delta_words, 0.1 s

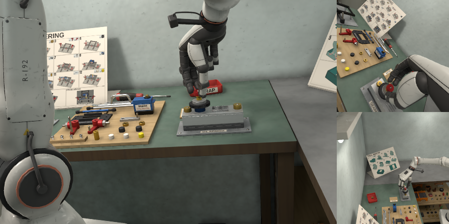R 49 281 945, 1 100 2, -33 -2 95, 29, tips 21 41 177, 34 91 178, 9 92 178, -14 57 93, -31 55 84. Base. Camera 400, -4 34 94, 99 11 0

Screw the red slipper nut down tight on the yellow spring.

R right 1 down 2 ccw 8 open 1t500500500i500501500m500499500r500500499l501500499 B500500500
